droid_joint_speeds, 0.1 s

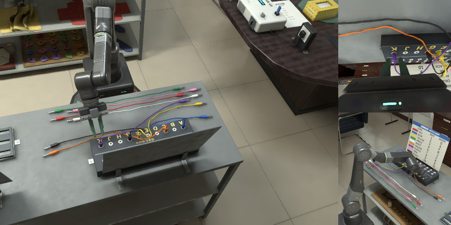R joints 15 23 80 19 40 -30, 631 -166 100, 64 5 -76, -8 100 0, 23. Torso joints 227. Base. Camera 1375 -250 1232, -54 29 -79, 33 94 12

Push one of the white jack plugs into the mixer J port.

[0.09, 0.03, -0.36, -0.11, 0.93, -0.36, 0.79, 0.000, 0.000, 0.000, 0.00]
